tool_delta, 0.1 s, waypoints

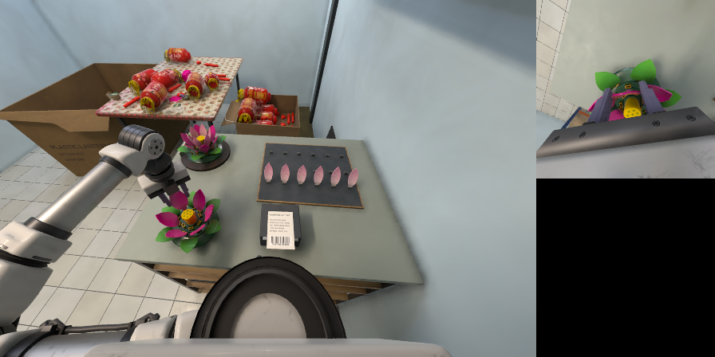R -285 470 315, -6 100 3, 77 3 64, 47. Base. Head 0 50. Camera 569, 0 77 64, 100 0 0

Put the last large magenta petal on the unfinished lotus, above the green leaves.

R500499510500500501494 B500500500 E499499
